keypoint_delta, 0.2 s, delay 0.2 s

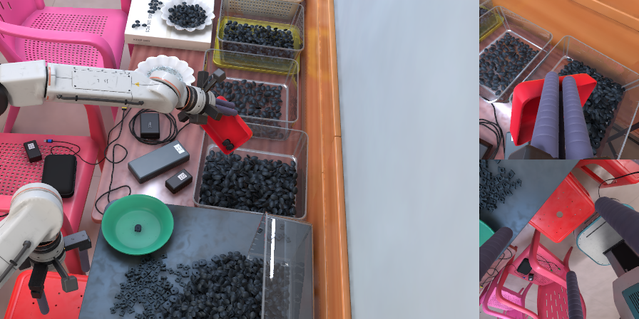R -244 1155 580, 0 100 0, -6 0 -100, 116. L 115 1191 1114, 73 58 37, 58 -24 -78, 9. Camera 1327, 9 78 62, 99 -12 0

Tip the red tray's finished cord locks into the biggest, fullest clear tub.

R500500500500500500500500500 L496534507523459494536451493
